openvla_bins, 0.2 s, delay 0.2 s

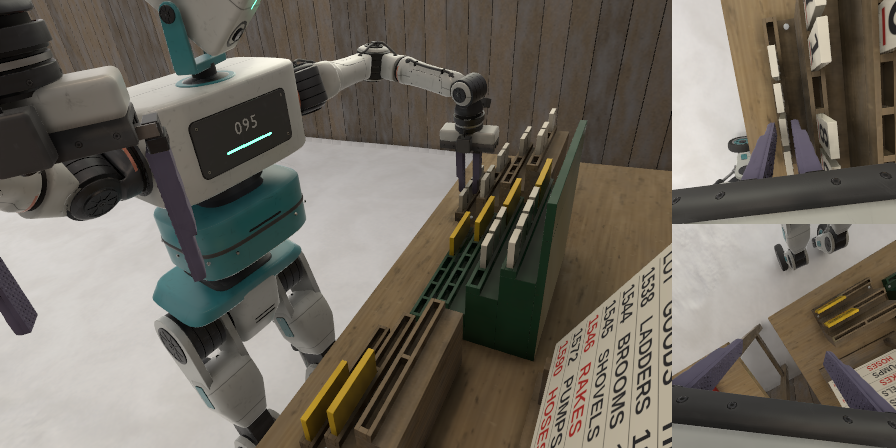R -188 53 369, 13 85 52, 93 -28 22, 128. L 343 -96 1138, 18 79 59, 85 18 -50, 24. Base. Camera 612, -13 -85 -52

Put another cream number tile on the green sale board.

128 128 128 128 128 128 255 128 128 128 128 128 128 0 128 128 128
